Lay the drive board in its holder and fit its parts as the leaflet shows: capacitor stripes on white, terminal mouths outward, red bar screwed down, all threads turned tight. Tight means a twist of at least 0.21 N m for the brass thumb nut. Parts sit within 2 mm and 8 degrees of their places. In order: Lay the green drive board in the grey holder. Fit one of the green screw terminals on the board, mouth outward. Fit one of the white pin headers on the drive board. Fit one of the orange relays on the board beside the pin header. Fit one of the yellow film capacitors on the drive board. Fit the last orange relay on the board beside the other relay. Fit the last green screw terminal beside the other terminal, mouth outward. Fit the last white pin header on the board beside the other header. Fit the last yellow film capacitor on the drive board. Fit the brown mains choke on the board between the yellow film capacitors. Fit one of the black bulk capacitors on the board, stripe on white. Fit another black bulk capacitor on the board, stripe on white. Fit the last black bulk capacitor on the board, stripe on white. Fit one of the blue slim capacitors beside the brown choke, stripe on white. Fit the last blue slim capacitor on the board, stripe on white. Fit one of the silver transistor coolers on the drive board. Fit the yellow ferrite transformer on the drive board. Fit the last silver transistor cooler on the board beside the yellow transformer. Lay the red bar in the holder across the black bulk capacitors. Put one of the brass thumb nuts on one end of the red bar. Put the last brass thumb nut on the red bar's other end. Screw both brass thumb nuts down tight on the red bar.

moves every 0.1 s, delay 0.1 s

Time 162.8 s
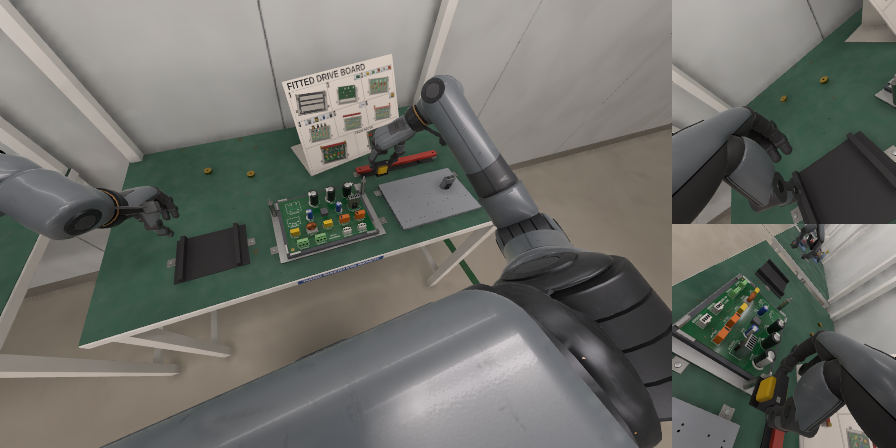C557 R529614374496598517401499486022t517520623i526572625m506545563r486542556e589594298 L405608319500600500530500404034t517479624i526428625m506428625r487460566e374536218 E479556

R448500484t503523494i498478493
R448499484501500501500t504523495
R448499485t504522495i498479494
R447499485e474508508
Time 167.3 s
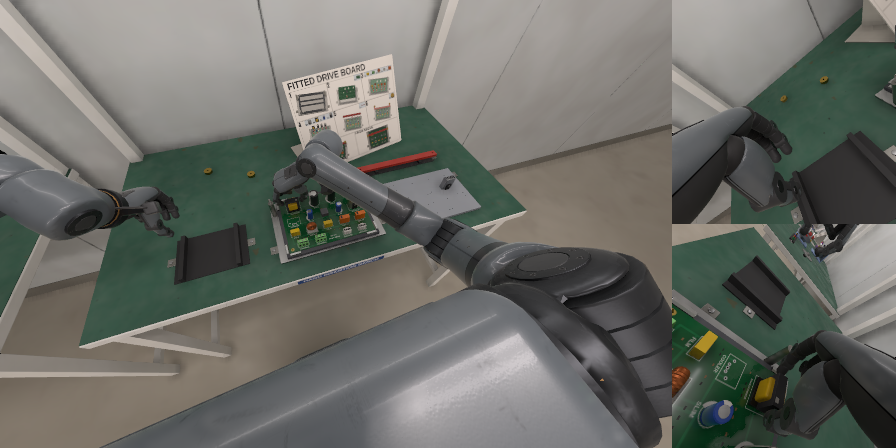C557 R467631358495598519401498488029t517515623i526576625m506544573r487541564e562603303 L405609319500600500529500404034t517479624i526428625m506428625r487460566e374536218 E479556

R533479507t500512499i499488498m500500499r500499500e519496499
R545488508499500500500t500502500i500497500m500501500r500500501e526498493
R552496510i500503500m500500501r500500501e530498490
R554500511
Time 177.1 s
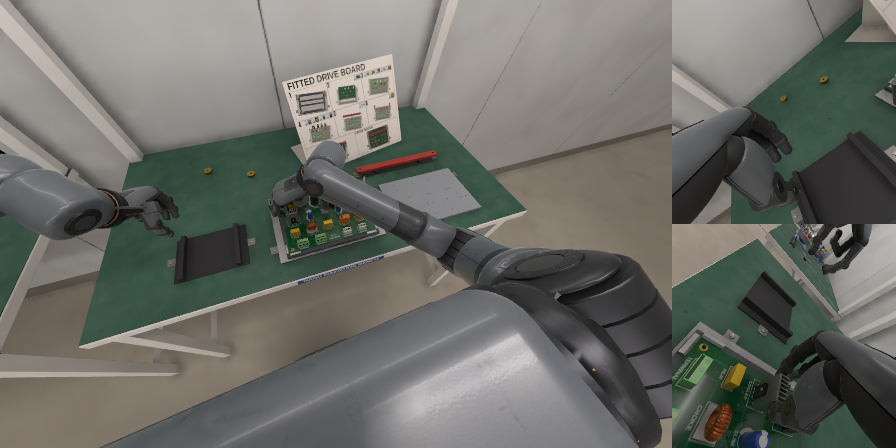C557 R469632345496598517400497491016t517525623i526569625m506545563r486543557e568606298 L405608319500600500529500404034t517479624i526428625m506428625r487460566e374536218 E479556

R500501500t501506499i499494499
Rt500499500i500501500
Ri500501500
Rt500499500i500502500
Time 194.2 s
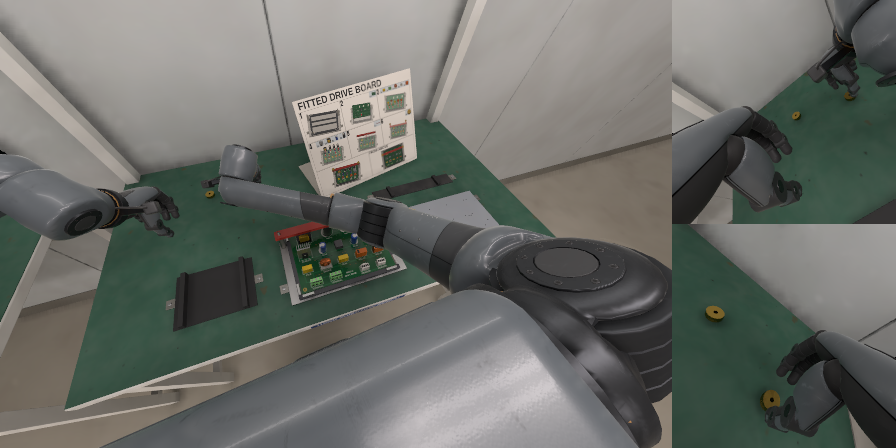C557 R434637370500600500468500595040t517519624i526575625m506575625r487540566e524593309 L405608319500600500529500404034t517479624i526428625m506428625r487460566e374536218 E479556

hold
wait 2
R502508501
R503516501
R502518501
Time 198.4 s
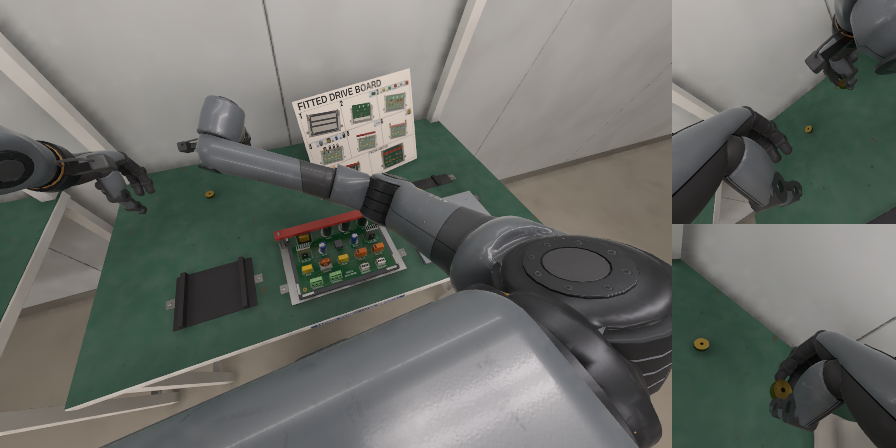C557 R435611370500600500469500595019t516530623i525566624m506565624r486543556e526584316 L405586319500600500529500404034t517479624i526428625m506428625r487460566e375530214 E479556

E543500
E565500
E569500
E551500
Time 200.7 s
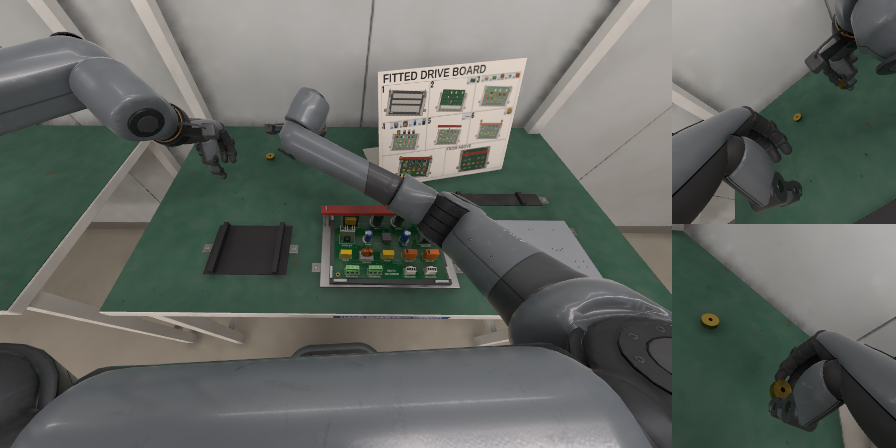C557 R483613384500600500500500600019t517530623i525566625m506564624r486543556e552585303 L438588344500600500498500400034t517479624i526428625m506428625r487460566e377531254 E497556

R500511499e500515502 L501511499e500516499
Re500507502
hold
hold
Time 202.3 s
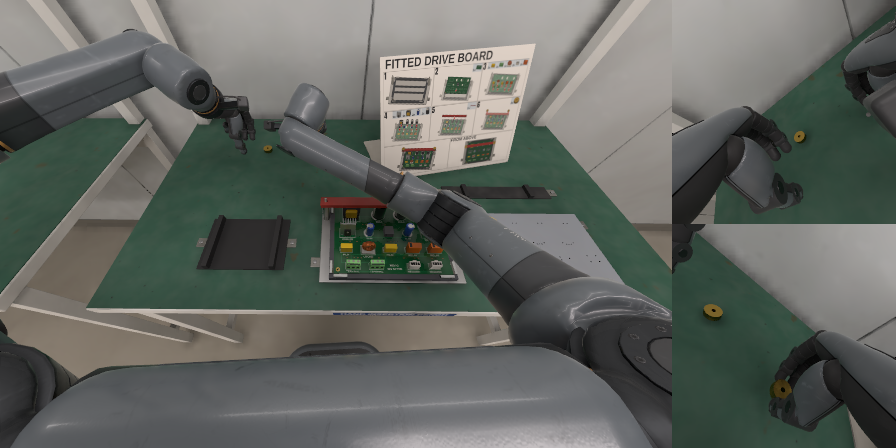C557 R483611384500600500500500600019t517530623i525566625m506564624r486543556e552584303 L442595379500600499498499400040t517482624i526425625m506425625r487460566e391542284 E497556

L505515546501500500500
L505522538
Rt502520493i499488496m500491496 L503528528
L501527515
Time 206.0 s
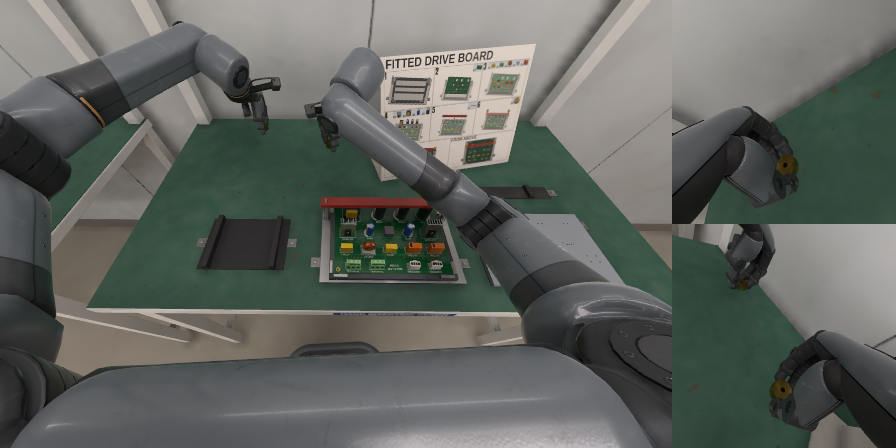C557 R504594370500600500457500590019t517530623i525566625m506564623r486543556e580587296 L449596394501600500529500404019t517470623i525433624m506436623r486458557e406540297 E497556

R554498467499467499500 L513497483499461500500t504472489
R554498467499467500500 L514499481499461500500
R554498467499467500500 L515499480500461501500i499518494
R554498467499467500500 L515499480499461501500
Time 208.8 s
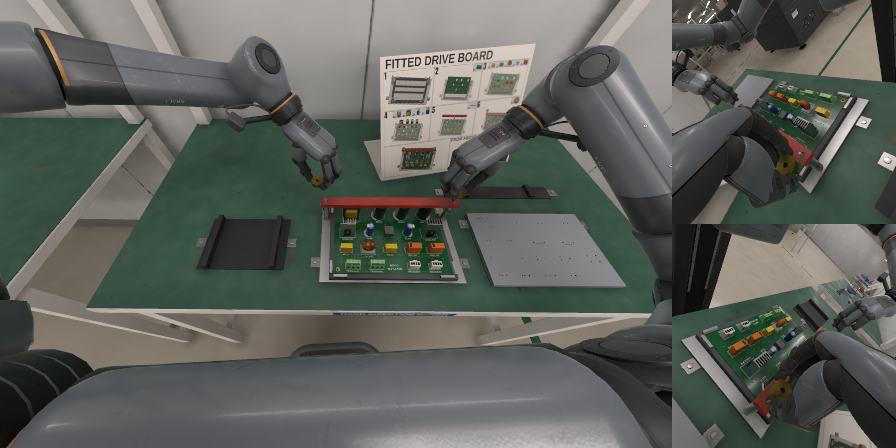C557 R570592330500600500403500474019t517529623i525566624m506564623r486543556e620572262 L491592334499600500404499528018t516470623i525433625m506436623r486457556e405518289 E497556

L507502490500480499500
L504502496500490499500
L501501499500497499500
Lt504475491i499516495
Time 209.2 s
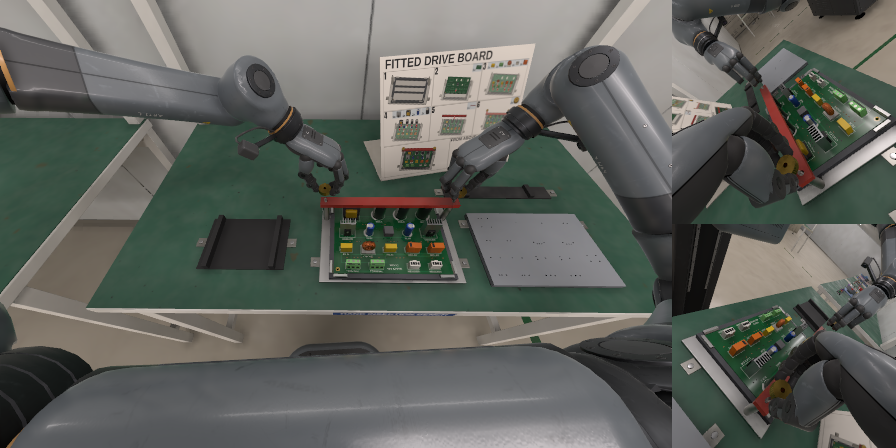C557 R570592330500600500403500474019t517529623i525566624m506564623r486543556e620572262 L494592331500600500400500503018t516470623i525433625m506436623r486457556e403515287 E497556

Lt503482494i499513496m500508497
R500500500
R501505500 L500504499t502481494e503498501
R501509500 L500509498
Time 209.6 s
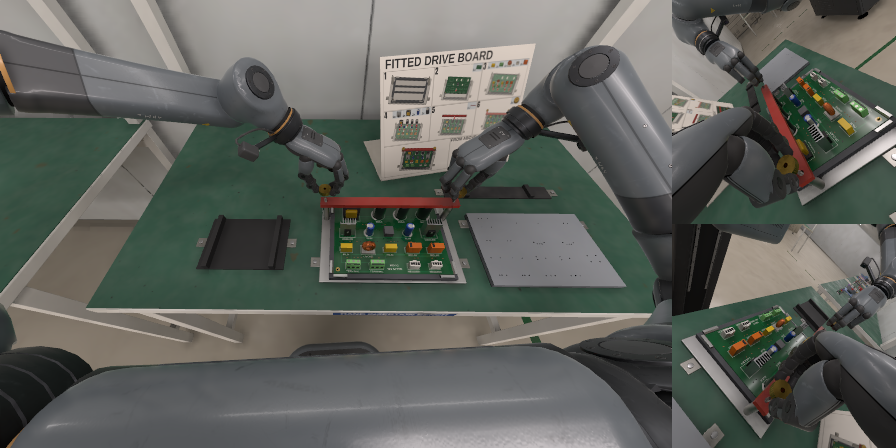C557 R570593330500600500403500474019t517529623i525566624m506564623r486543556e620573262 L494593331501600500400501502019t517470623i525433625m506436623r486457556e403515287 E497556

R501509500 L501510498
R500507500 L500508499
R500505500 L500505500
R500504500 L500503500
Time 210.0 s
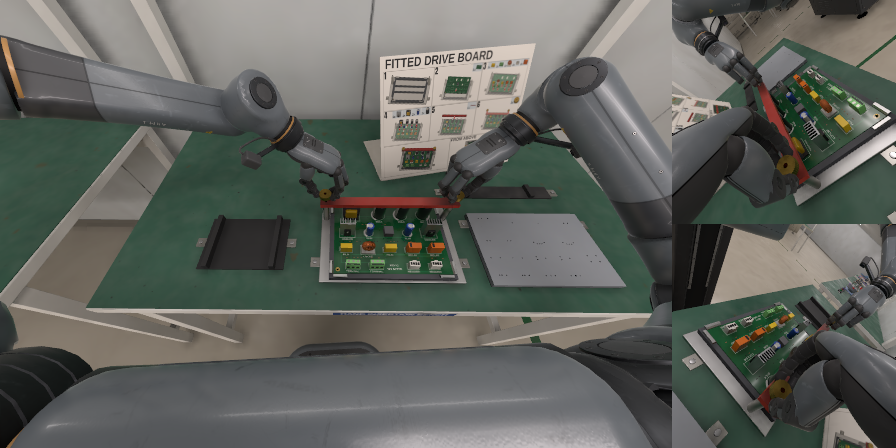C557 R570597330500600500403500474019t517529623i525566624m506564623r486543556e620574261 L494596330501600500400501502019t517471623i525434624m506436623r486457556e403516287 E497556

R500503500 L500503500
R500503500 L500503500
Rt502521494 L500502500
hold
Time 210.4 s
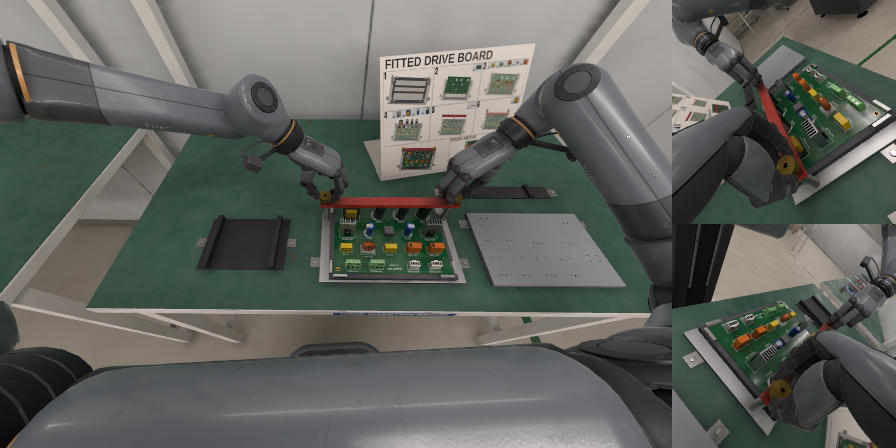C557 R570598330500600500403500474019t517529623i525565624m506564623r486543556e620574261 L494598330501600500400501502019t516471623i525434624m506436623r486457556e403517288 E497556

Rt502524491i499487496m500491496
Rt502527489i499485495m500489495 Lt503479493i499513496
R500500500t503530488i499483495m500488495 Lt504474490i499515495m500511495
R500495500 Lt504471488i499517494m500512494
R500490500i499483494
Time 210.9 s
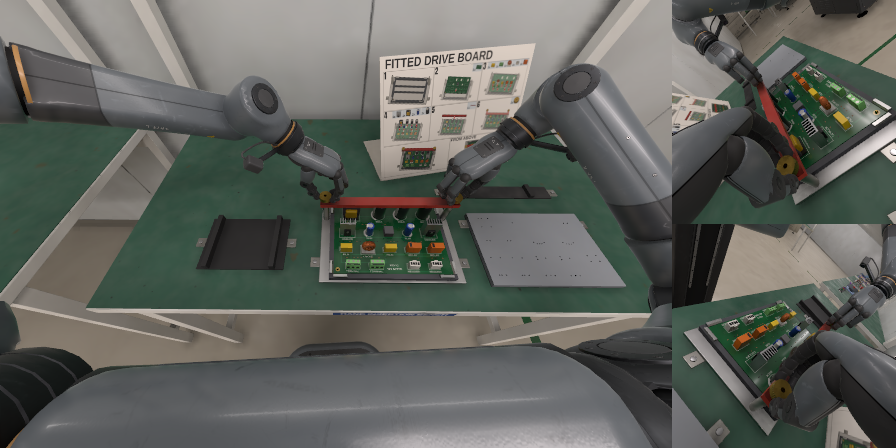C557 R570598330500600499403500474019t516530623i525566625m506564623r486543556e620574260 L494598330501600500400501502018t516470623i525434624m506437623r486457556e403517288 E497556

R499485500t503526490i499484495m500489495e503489502 Lt504471489m500512495
R499482499t504528489i499483494m500487494e504486502 Lt504474491i499515495m500510496
R499485499i499484494m500489495e502491502 L499499499t504471488i499516494m500511495
Rt502512495i499491497m500494499 Lt504471489m500512495
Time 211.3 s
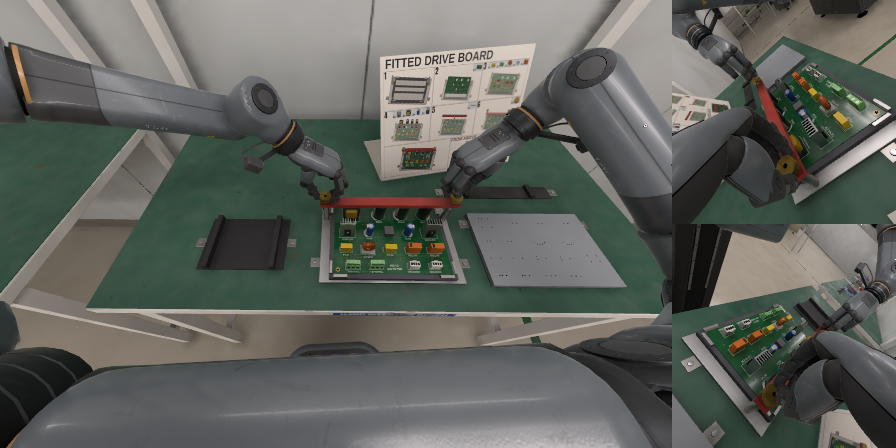C557 R570592330500600500403500474000t518548617i524556622m506555619r486543556e621570261 L494598330501600500400501502018t516470623i525434624m506436623r486457556e404517288 E497556

Rt502507498i499493498m500497501 Lt505472489i499517494m500513494
Rt499484507i500504503m500506505r501497511 Lm500512495
Rt499485506m500507504 Lt504480493i499513496m500509496
Rt499487504 Lt503479493
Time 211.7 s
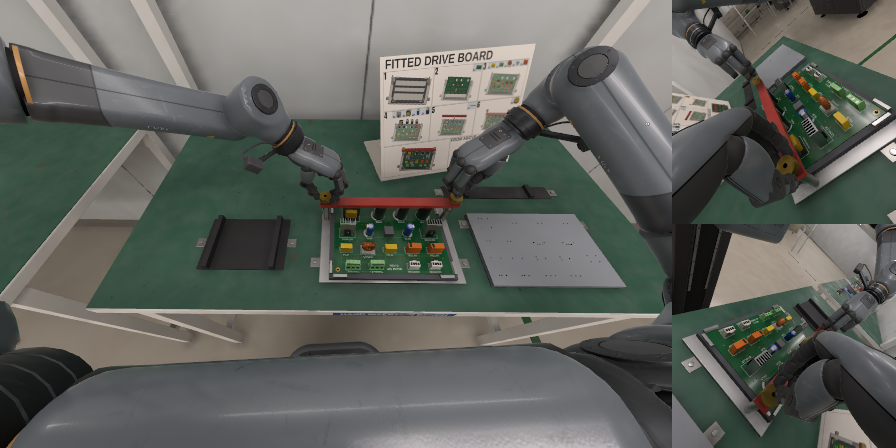C557 R570593330500600500403500474005t517538623i525559625m506559624r487540564e621571261 L494598330501600500400501502018t516470623i525434624m506436623r486457556e403517288 E497556

R500500500500496500500t500493501i500504500m500504501 Lt504474490i499516495m500511495
R499500500500485500500t500490500i501508500m500508500e499491510 Lt504472489i499517495m500512495
R499500500501473500500t500488500i501511500m500511500e498478520
R500500500500463500500t500491500e496472525 Li499517494
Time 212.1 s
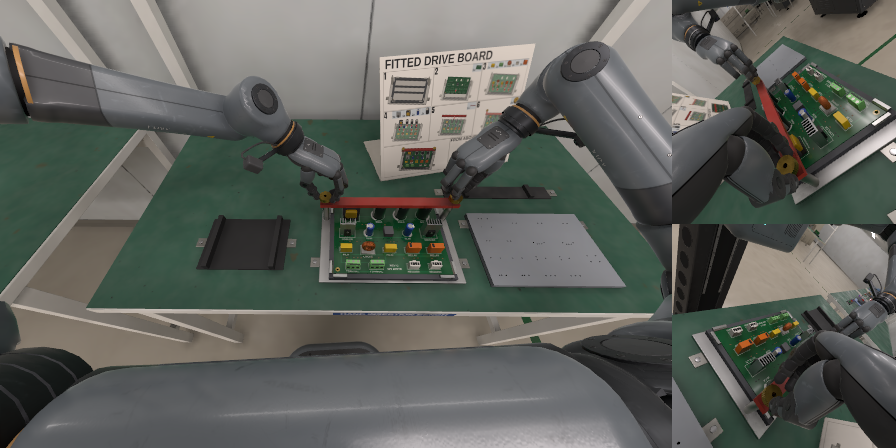C557 R570593330500600500412500453025t517526624i525567625m506568624r487540567e620566266 L494598330501600500400501502018t516470623i525434624m506436623r486457556e403517288 E497556

R500499500500461500500e492474528
R500499500500466500500e492481522 Lt504474490i499516495
R499499499500471500500e493484517 Lt505473489i499517494
R499499499500474500500e495480513 Lt504480493i499513496m500509496
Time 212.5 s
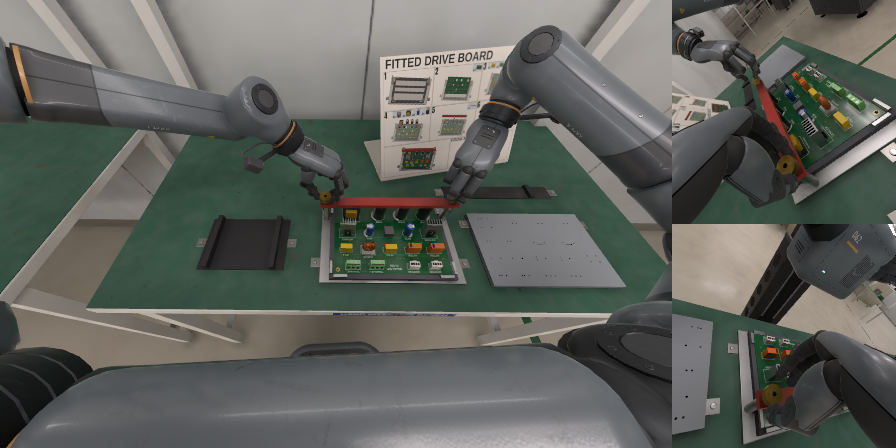C557 R570593330500600500448499415034t517522624i526572625m506572625r487540567e617557276 L494598330501600500400501502018t516470623i525434624m506436623r486457556e403517288 E497556

R499500500501475499500e495473512 Lt504477492i499514496m500510496
R500500500501475499500e494469511 Lt504474490i499516495m500511495e500500500
R500499499500475500500e493469510 Lt504471488i499517494m500512494
R500499499500475500500e492470509 Lt504472489
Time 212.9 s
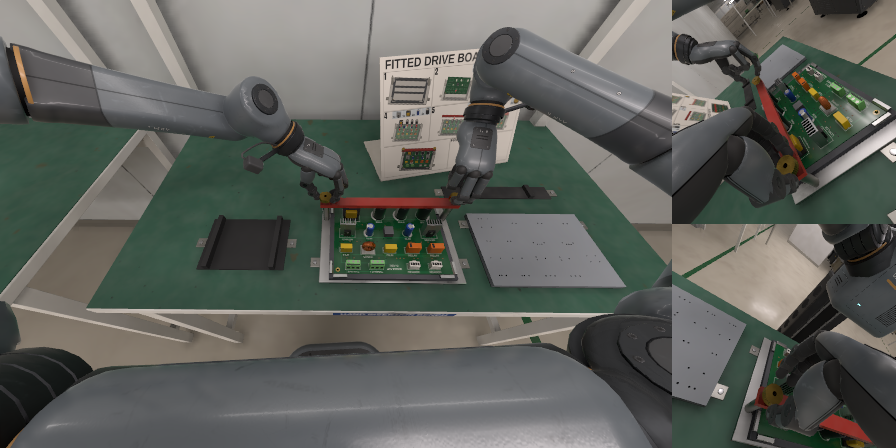C557 R570593330500600500484500401034t517522624i526572625m506572625r487540567e615544281 L494598330501600500400501502018t516470623i525434624m506436623r486457556e403517288 E497556

R499499499500474500500e491474509 Lt504474490i499516494m500511495
R499500499500473500500e491475507 Lt505472489i499517494m500512495
R500500499500477500500e493481505
R500499499500488499500
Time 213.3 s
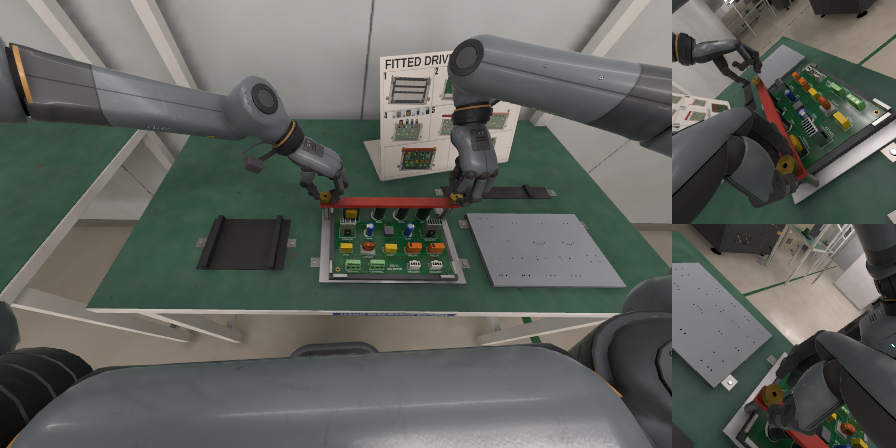C557 R570593330499600500523500403034t517522624i526572625m506572625r487540567e611534284 L494598330501600500400501502018t516470623i525434624m506436623r486457556e403517288 E497556

hold
hold
R499503499t500502500i500498500m500499500
R499507498501500501500i500499500
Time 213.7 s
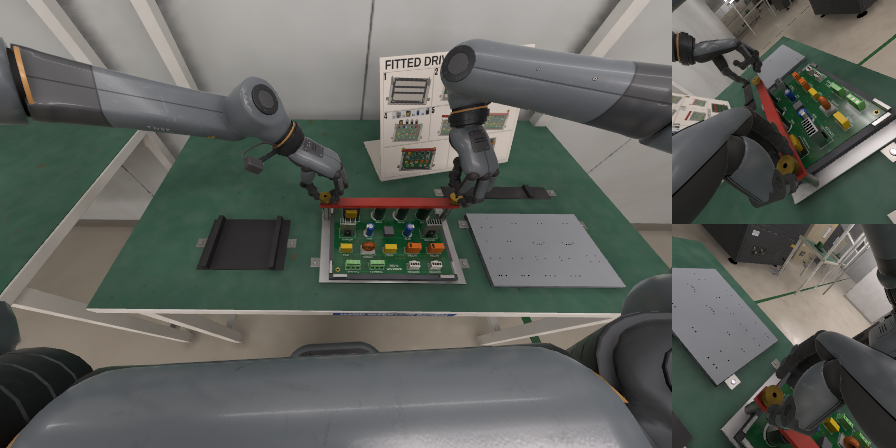C557 R570594330500600500525500403034t517522624i526572625m506572625r487540567e611534284 L494598330501600500400501502018t516470623i525434624m506436623r486457556e403517288 E497556

R499510498t500501500
R500510499500500500500m500499500
R500509500
R500506500
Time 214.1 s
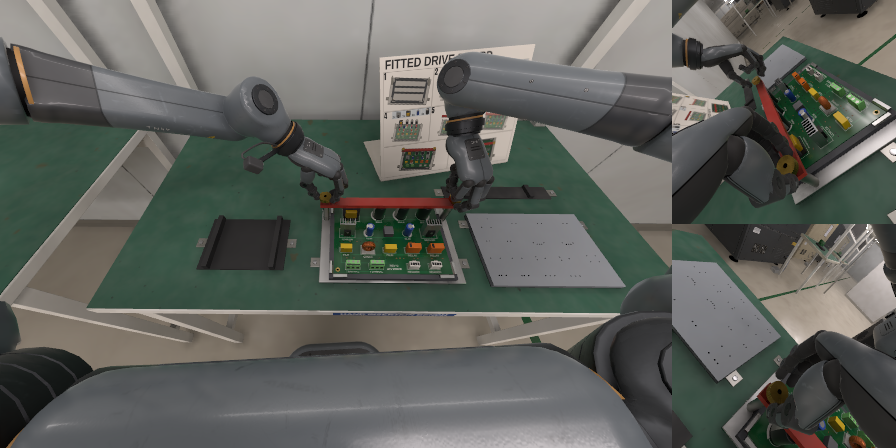C557 R570598329500600500526500403031t517523624i526571625m506571625r487540567e611535284 L494598330501600500400501502018t516470623i525434624m506436623r486457556e403517288 E497556

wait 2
R500500499
hold
Rt500502500i500496500m500497500 L500500499500502500500
R500500500500502500500t500505500i499494500m500495500 L500501500500514500500
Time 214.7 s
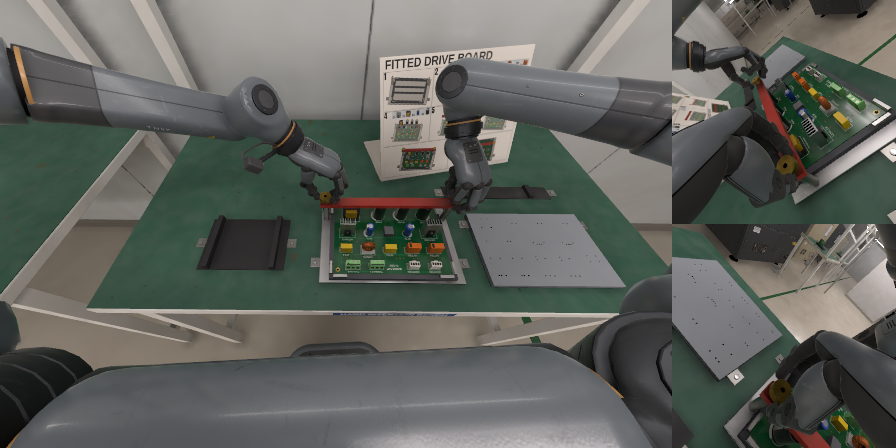C557 R570599329500600500526500403031t517523624i526571625m506570625r487540567e611536284 L494598330501600500400501503018t516470623i525434624m506436623r486457556e403517288 E497556

R500501500500504500500i499494500m500495500 L500502500500529501500
R500501500500504500500t500504500i499494500m500495500 L500502499500543501500
R500501500500506500500t501500500i500498500m500498500 L500502499500553501500
R500501500500516500500t502512497i499493498m500496498r500500498 L500502499500557500500
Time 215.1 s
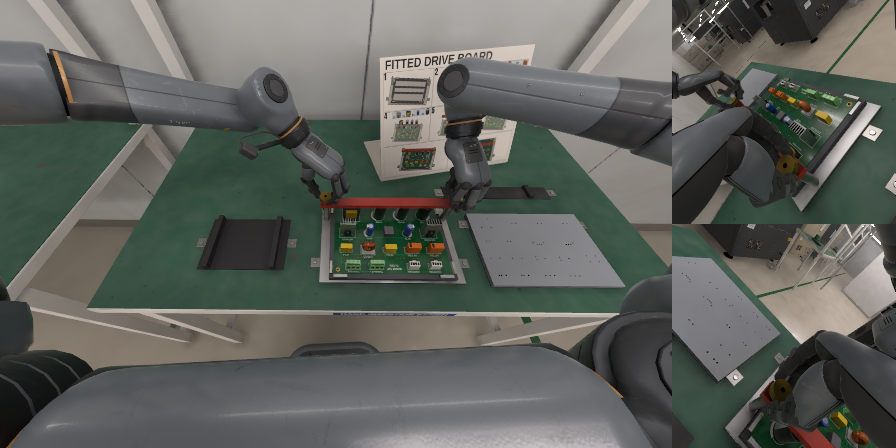C557 R570599329500600500520500402023t516526624i525566626m506564625r487540567e611536284 L494599331500600501414500551018t517470623i525434624m506437623r486457556e412524297 E497556

R500501501500527500500t503525492i499487495m500491495r500500497 L500502499500557501500e546509523
R500500500500538501500t504533487i499482494m500487494r500500497e508495487 L500502499501557501500
R500500500500546501500i499482494r500500497 L500502499501558501500
R501499500500550501500i498481494m500487495r500500497 L499502499501558502500
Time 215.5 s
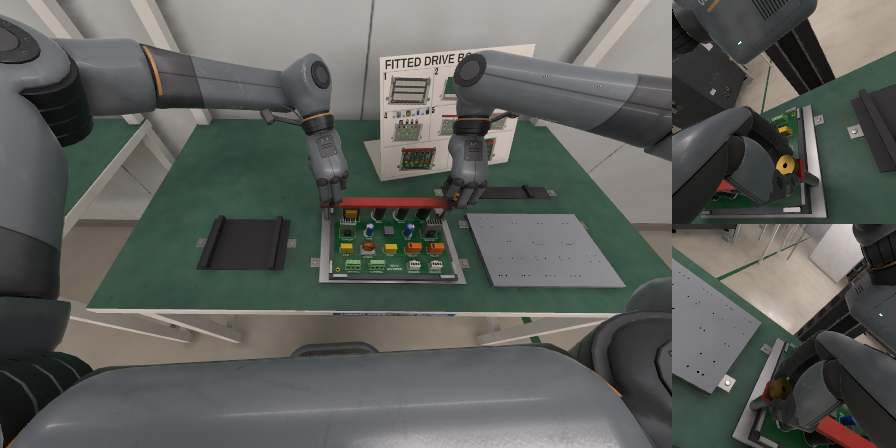C557 R570599330500600501473501404019t515529623i525565625m506562623r487540564e614534279 L494598330502600500484500599018t517470623i525434624m506437623r486457556e431527305 E497556

R501499500500551501500t506531488i498481493r500500497 L499502499501557502500
R500500500500551500500t506530488r500500497 L499502499501557501500e532488500
R500500500500551500500t506528489i499482494m500488495r500500497 L499502499501557501500
R500500499500551501500t505527490i499483494m500490495 L499501499501557502500
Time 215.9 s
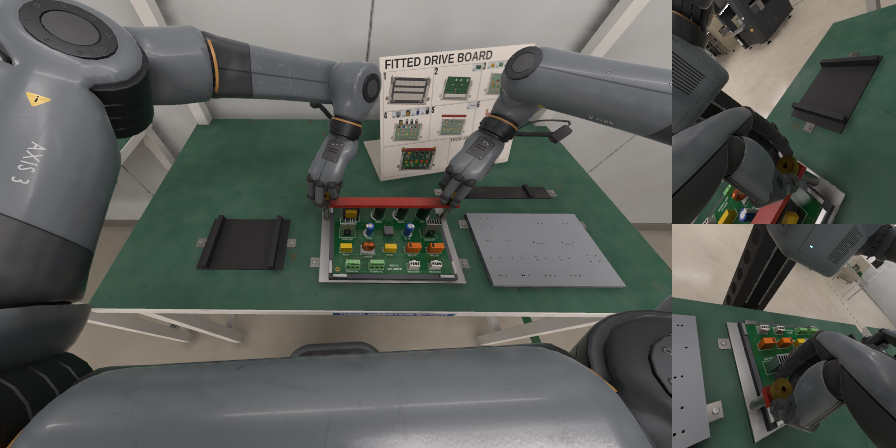C557 R570599330501600500413501450018t515529623i525565625m506562623r487540560e621531265 L495599330502600500565499576018t517471623i525434624m506437623r486457556e444523305 E497556

R500499500500549501500t506525491i499484495m500490496r500501498 L499501499501556501500
R499499503501543501500i499486495m500489496 L499502500501548501500
R499499506502534500500t509524492r500501499 L499501501500537501500
R500499508502520500500i499490496r500501499 L499501501500521500500t501471488
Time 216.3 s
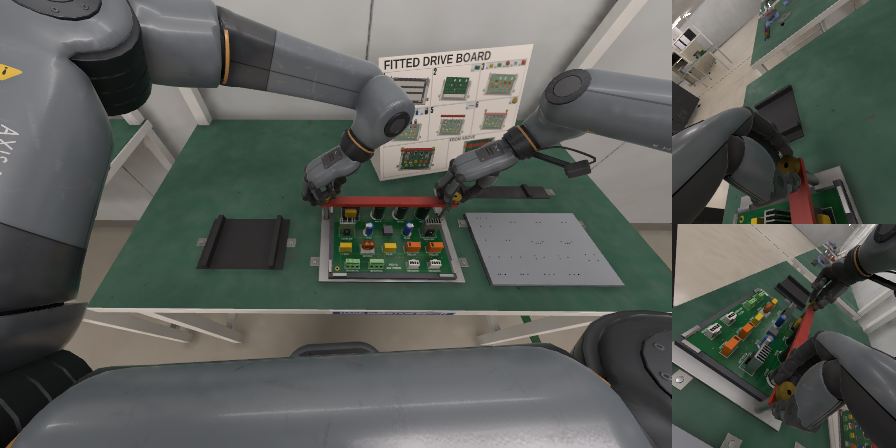C556 R570599329500600498401500514018t515529623i525561624m506566624r487541558e623526250 L495599331500600501600499510018t519471623i525434624m506438623r486457556e446516304 E497556

Rt502524491i499492497m500485495r500501499 L499502501500507500500
hold
Rt496524491i499490497m500487495r500501499 L499501501
Rt497518494i499492498m500490497 L500501502t501477492i499512496m500507497
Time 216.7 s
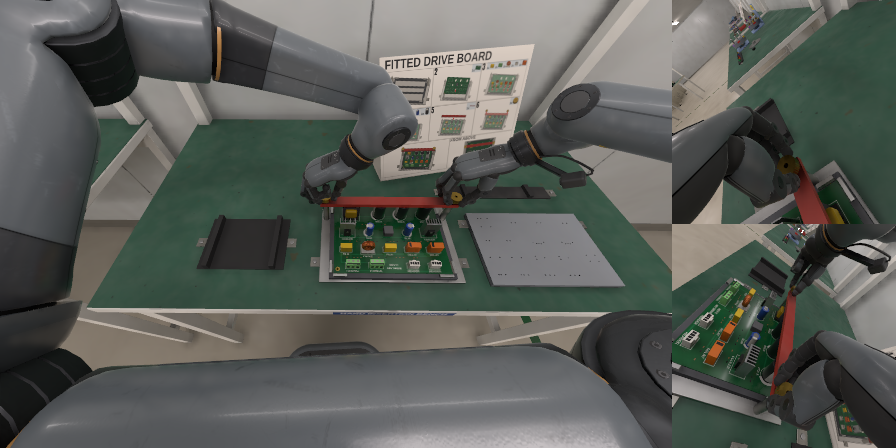C556 R570599329499600499403499526015t522531623i525559623m506565624r486542557e623525248 L495599330501600500600499497018t518471623i525434624m506438623r486457556e445515303 E497556

R503498507502502499500t499506498i500497499m500496499 L500500503500502501500t500492498i500504499m500503499
R504496507502501498500t500499500i500501500m500501500r500499501 L501500504499501501500t500501500i500499500m500500499
R504496507502487498500t500499500i500501500 L501500504500488500500t500501500i500499500m500499500
R503497506502471499500t500498500i500500499m500501499 L501500503500473500500t500501500i500498500m500499500e505507503
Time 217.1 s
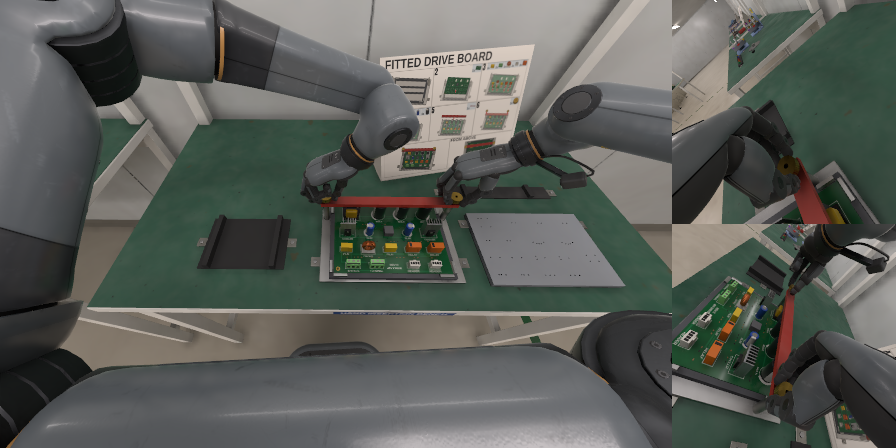C556 R570598329500600500403500524019t522529623i525563625m506567625r486542557e623526249 L495598331500600500600500499022t517473623i525433624m506436623r486457556e447516303 E497556

R501498505501458499500t500498500i500499499m500501499 L500500503500461500500t501501500i500498500m500499500
R501498503500450499500t499495500i500503499m500505500r500500501e492510543 L501499503500455500500t501506500i501494500m500495500r500501502
R500498501500447499500t496492500i501506499m500506500r500499505 L501499502500452499500t500506500m500493500r500501505
R499498500500446499500t496494500i501506499m500504500r500498506 L500500500500452499500i500498500m500494500r500501505
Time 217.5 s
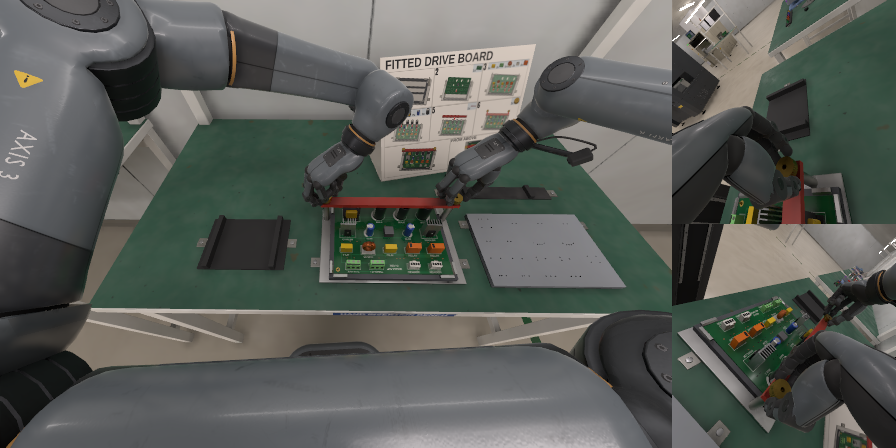C557 R571598330500600501408501461028t522525623i526569625m506570624r487542558e620530265 L495598331500600500583500556030t518477623i526429624m506431624r487458558e446522305 E497556

R499500499499447499500t496497500r500499506 L499500500500452500500t499502500m500496500r500501506
R498500499500447498500i500502500r500500505 L499500500500452500500i500500501m500499500r500501505e478508501
R498500500500446498500i500500501r500500503 L498501500500452499500r500501504
R498500500499447498500r500500502e485503524 L498501500500453499500m500501501
